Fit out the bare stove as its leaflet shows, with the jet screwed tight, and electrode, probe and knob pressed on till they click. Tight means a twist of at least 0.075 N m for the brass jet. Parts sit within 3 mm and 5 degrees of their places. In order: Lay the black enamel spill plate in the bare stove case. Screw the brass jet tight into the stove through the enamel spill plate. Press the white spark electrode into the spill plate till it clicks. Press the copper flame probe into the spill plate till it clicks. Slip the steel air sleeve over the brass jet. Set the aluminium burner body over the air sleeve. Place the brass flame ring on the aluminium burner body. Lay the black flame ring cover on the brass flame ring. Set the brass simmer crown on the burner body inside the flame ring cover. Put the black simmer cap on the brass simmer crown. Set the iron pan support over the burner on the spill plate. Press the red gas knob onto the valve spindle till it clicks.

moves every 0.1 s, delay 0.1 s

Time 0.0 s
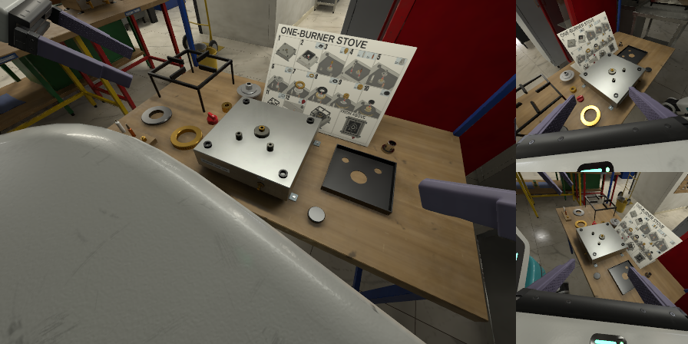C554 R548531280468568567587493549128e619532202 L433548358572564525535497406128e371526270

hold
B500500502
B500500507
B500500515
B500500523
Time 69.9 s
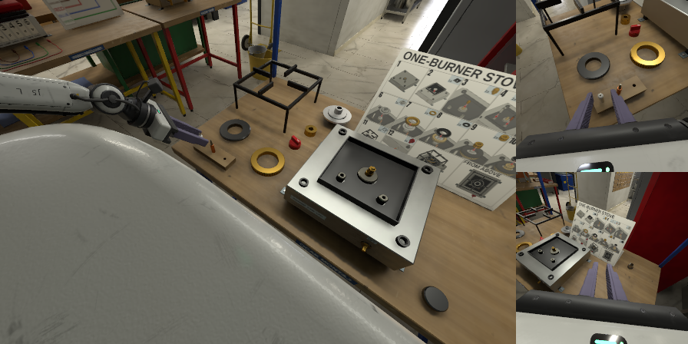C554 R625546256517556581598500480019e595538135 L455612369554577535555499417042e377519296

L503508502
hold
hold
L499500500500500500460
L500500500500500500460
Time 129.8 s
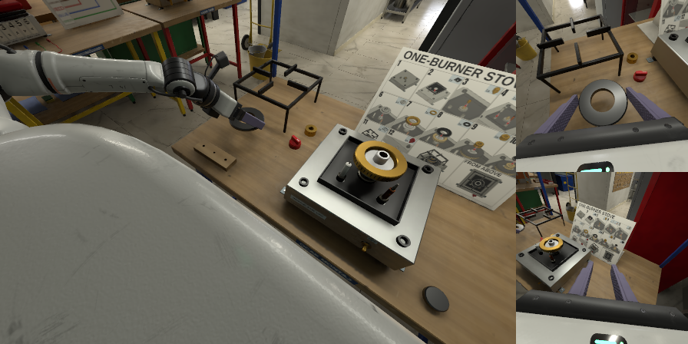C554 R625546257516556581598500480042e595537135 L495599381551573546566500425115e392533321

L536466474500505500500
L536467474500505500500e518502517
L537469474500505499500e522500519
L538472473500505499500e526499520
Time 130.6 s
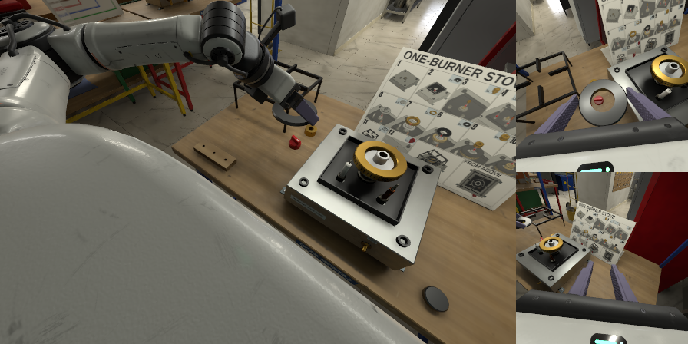C554 R625546257516556581598500480042e595537135 L528574357557573537555500416115e412535336

L544489468500506499500e545498517
L544493468500506499500e549497513
L544498468500506499500e548499510
L544501467500506499500
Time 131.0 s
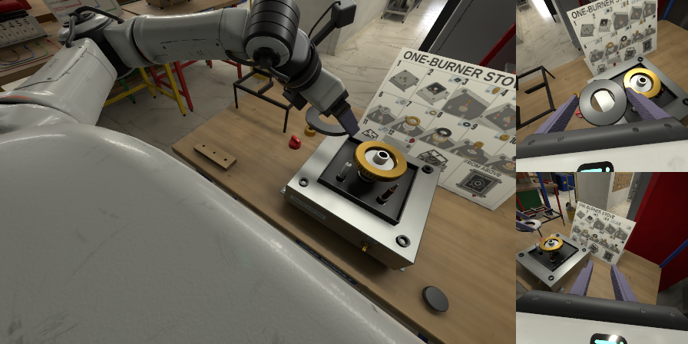C554 R625547257516556581598500480042e595538135 L547571343561573532547500412115e432535344

L544503467500506500500
L543503468500506500500
L537505472500505499500
L529507478500504499500e531502496
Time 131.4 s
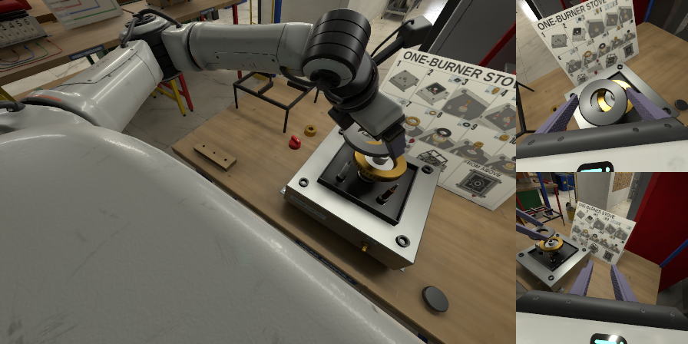C554 R625547257516556581598500480042e595537135 L565572329563573527539500408115e455535345

L517512487500503499500
L507515495
L501510499
L499503500
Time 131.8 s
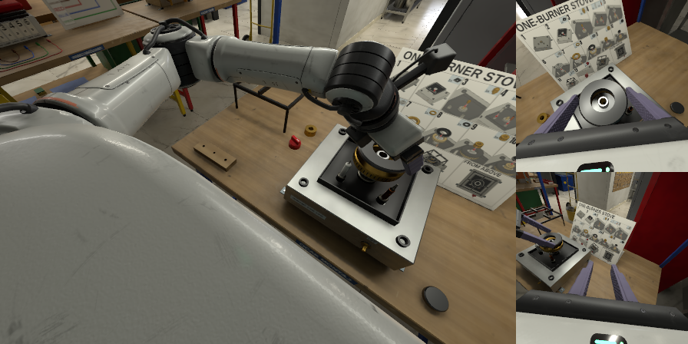C554 R625546257516556581598500480042e595537135 L572578324564572525536499407115e463538344

hold
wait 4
L500500499
L500502499
L499504499
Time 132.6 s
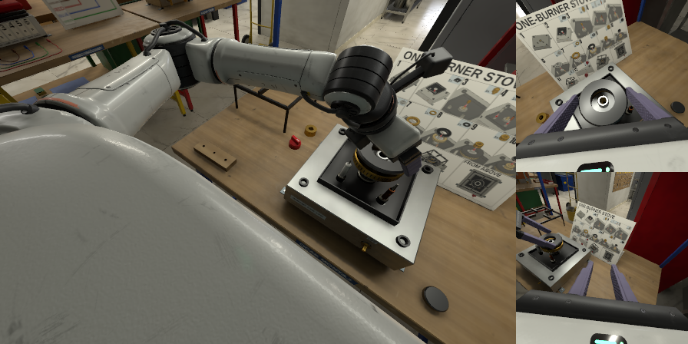C554 R625546257516556581598500480042e595537135 L572578324564572525536500407115e463538344

L499504500501500500500
L500503500
L500503500
L500504500
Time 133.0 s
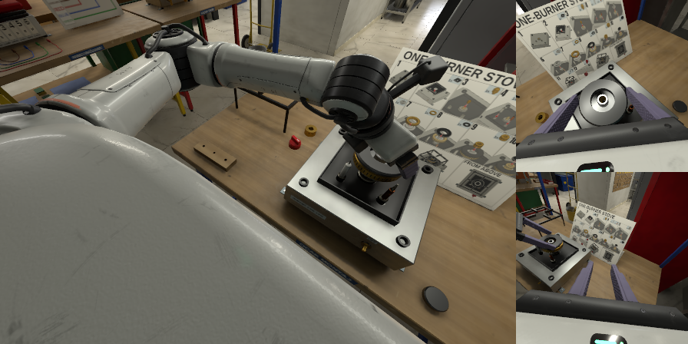C554 R625546257516556581598500480042e595537135 L572580324564572525536500407115e463539344

L500504500
L499503500
hold
hold
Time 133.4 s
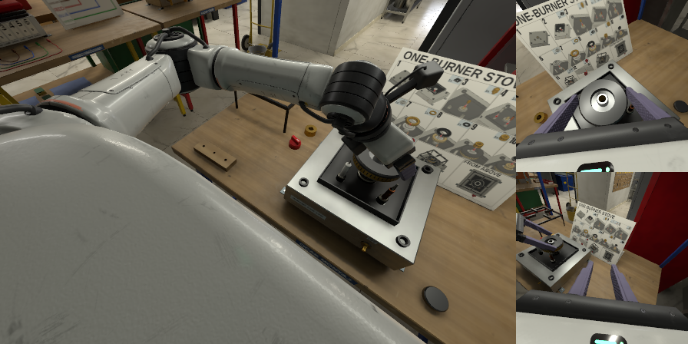C554 R625546257516556581598500480042e595537135 L572582324565572525536500407115e463540344

L500501500500500501513
hold
hold
hold
hold
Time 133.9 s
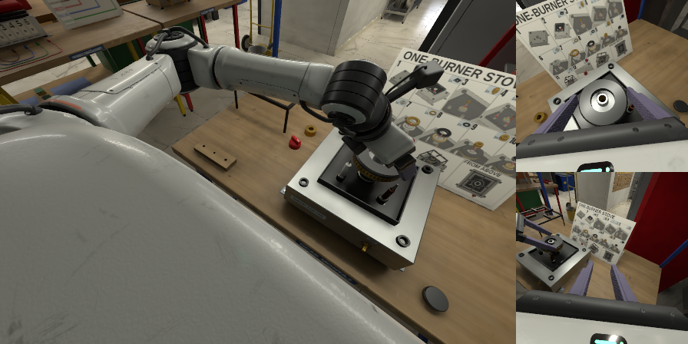C554 R625546257516556581598500480042e595537135 L572582324564572525536500407127e463540344

hold
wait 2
L500489500
L499478502500500500460
L495473511500499500460
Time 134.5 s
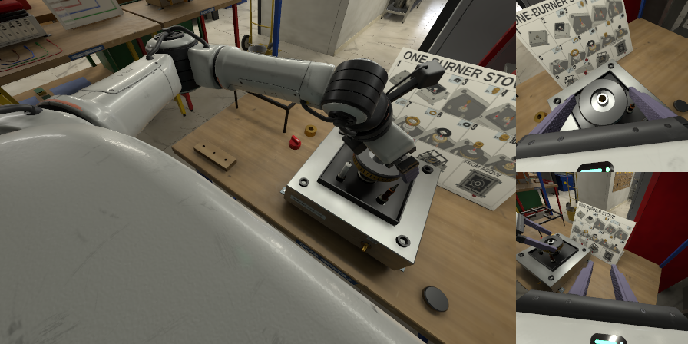C554 R625546257516556581598500480042e595537135 L572580324564573525537500407128e464540344

L491474522500497500460
R500500500 L487476534500495499460
L483482542500494499467e475489503
L481490546500493500500
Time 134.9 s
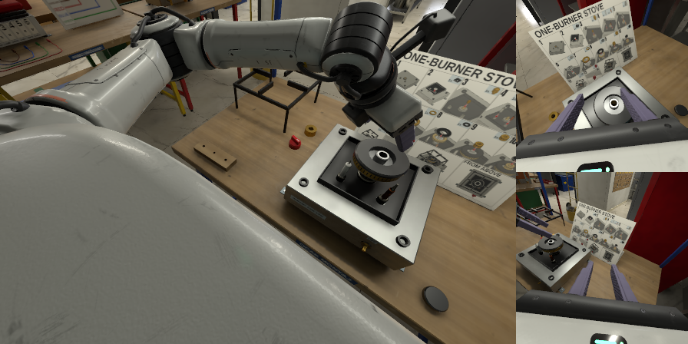C554 R625546257516556581598500480042e595537135 L568569333563572528540500408088e458534345

L481498547500493500500
L482510545500493500500
L483521542501494500500
L484529539501494500500
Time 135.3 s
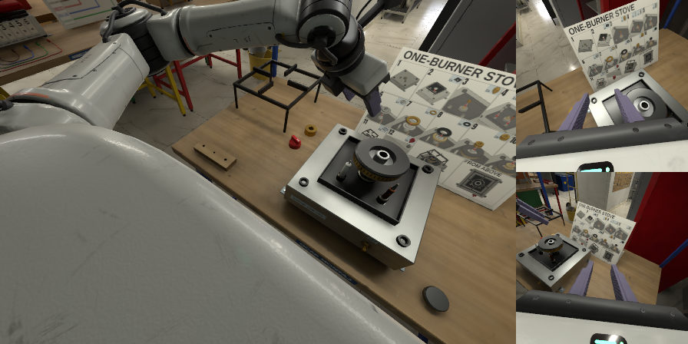C554 R625546257516556581598500480042e595537135 L561568353560572534549500413061e448534345

L485534536501495499500
L486537532500495499500
L487539531500495500500
L488540529501496500500e491513497
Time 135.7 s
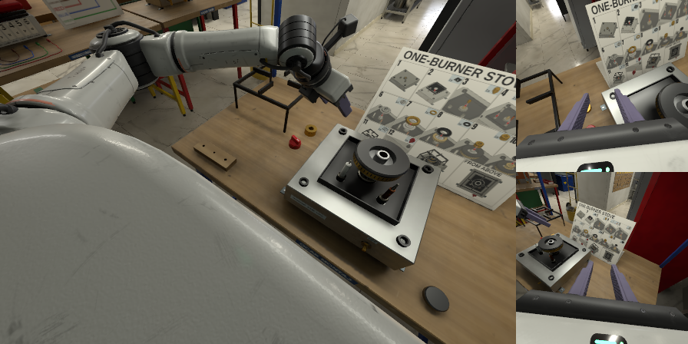C554 R625546257516556581598500480042e595537135 L554582369558572539556500417061e440540344

L488541527501496500500e493512497
L489539525500496499500e495512497
L490537522500497499500
L492528518500497500500
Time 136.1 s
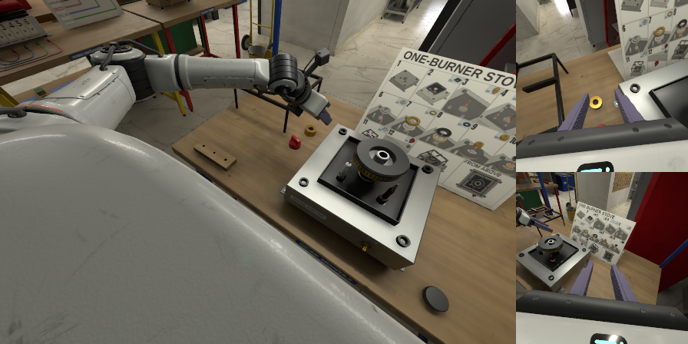C554 R625546257516556581598500480042e595537135 L549600381556571543561500421061e437546343

L495519513
L498510506
hold
hold
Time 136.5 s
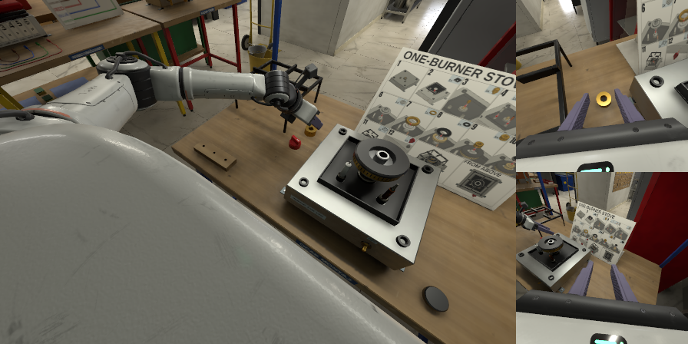C554 R625546257516556581598500480042e595537135 L547609387555571544563500422061e437549342

hold
hold
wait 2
L504509502
L507518505
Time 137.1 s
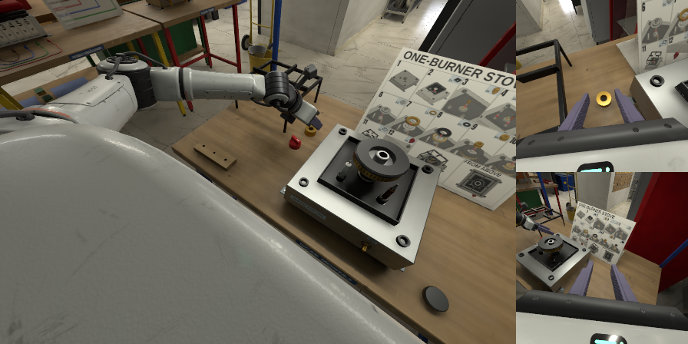C554 R625546257516556581598500480042e595537135 L547609387555571544563500422061e437549343

L508522505
L507519504
L504511502
hold
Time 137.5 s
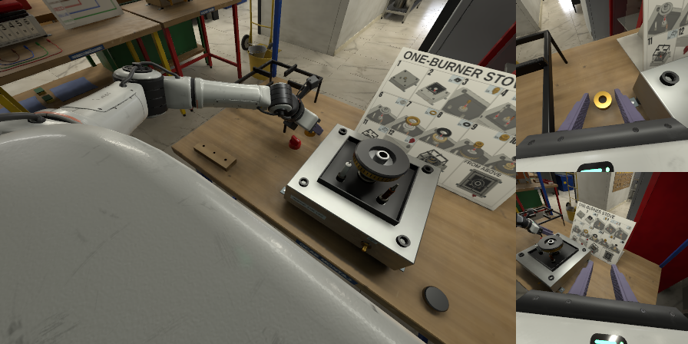C554 R625546257516556581598500480042e595537135 L550618389554571544563500422061e442553342

hold
L499499501501499500460
L500500501501499500460
L500500500500500500460
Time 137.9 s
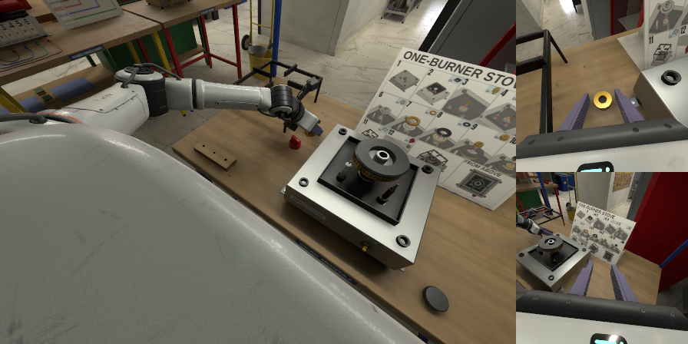C554 R625546257516556581598500480042e595537135 L550618389554571545563501423061e442554342

hold
hold
L500500500500500500460
L500500500500500500490
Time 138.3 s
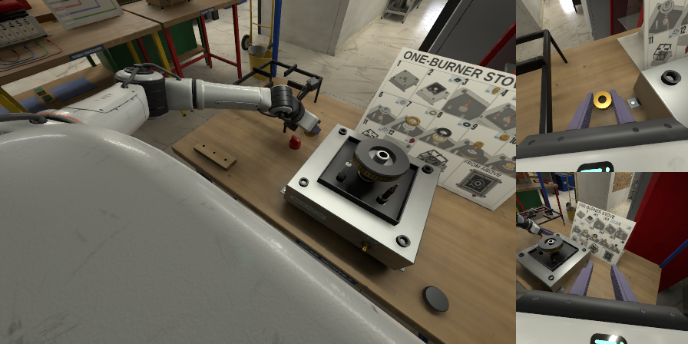C554 R625546257516556581598500480042e595537135 L550618389554571545563500423041e442554342

L500500500500500500490
L500500500500500500490
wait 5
L500489499
L501476498
L504465491500501500500e497483504
L507461481500503500500
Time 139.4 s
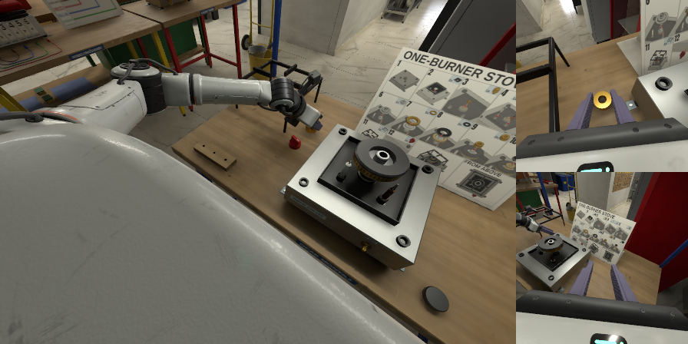C554 R625546257516556581598500480042e595537135 L550611388554571545563500423041e441552342

L509458474500504500500
L511457472500504500500
L511456470500504500500
L512456469499505500500
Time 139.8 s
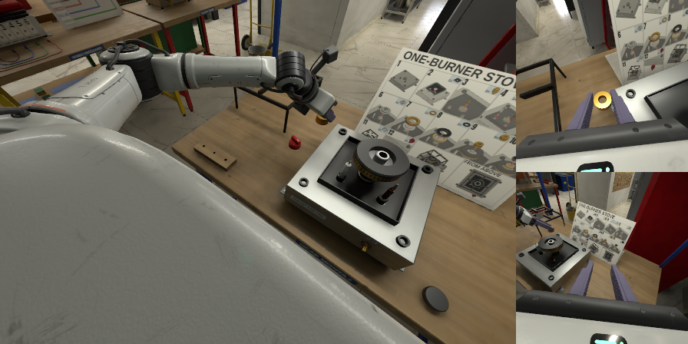C554 R625546257516556581598500480042e595537135 L554593377557571542559500419041e441545344

L512458468499505500500e508483503
L513460466500505500500e511481503
L514464462500505500500
L515468459500506500500
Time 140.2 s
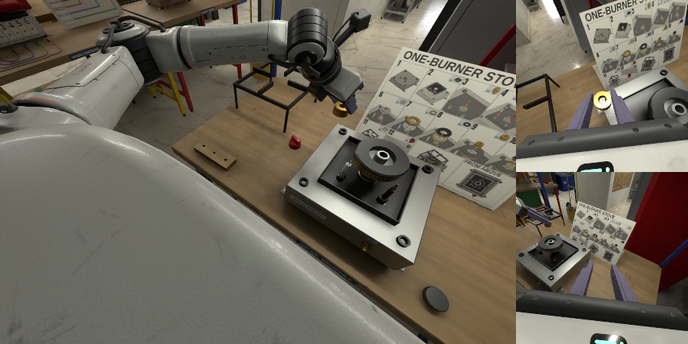C554 R625546257516556581598500480042e595537135 L559575362559571537553500415041e444538345

L516476455500507500500
L517484452500507500500
L517494450500507500500
L517502450500507500500
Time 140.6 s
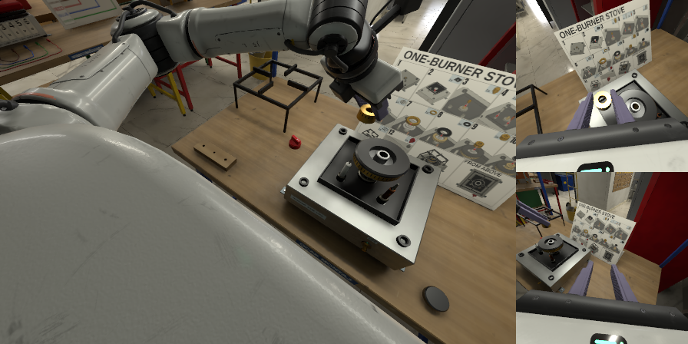C554 R625546257516556581598500480042e595537135 L566566342563571531544501410041e453533345

L515507457500506500500e521500498
L512510466499505500500
L507513480
L502517491
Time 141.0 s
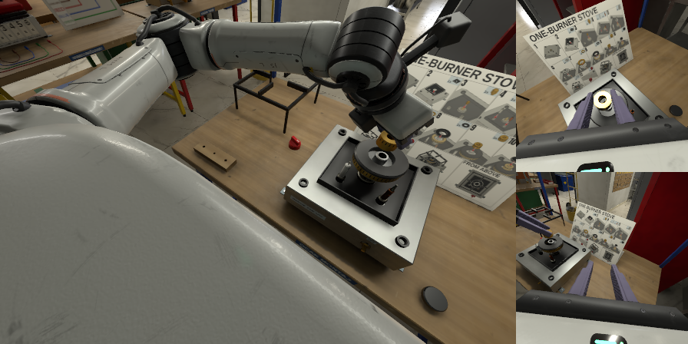C554 R625547257516556581598500480042e595537135 L572570325565572526537500407041e463534344

L500511498500501500500
hold
hold
hold
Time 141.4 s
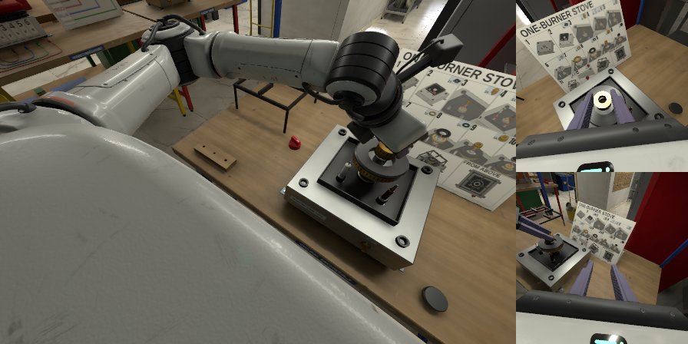C554 R625547257516556581598500480042e595537135 L572574324565572525536500407041e463537344

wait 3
L500501500
L500503500500500499500
L500505499
L500506499
L500505500501500500500
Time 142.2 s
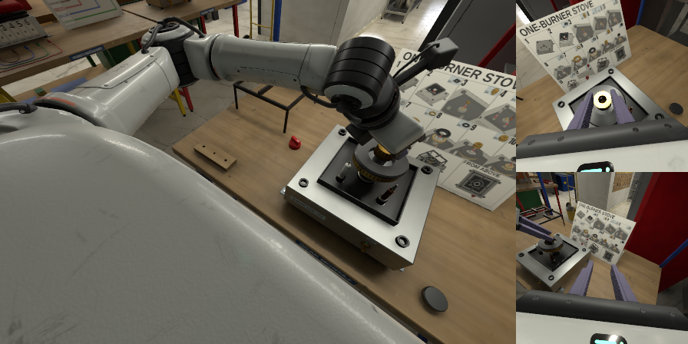C554 R625547257516556581598500480042e595537135 L572576324566571525536500407041e463538344

L500505500
L500505500
L500506500
L499504500
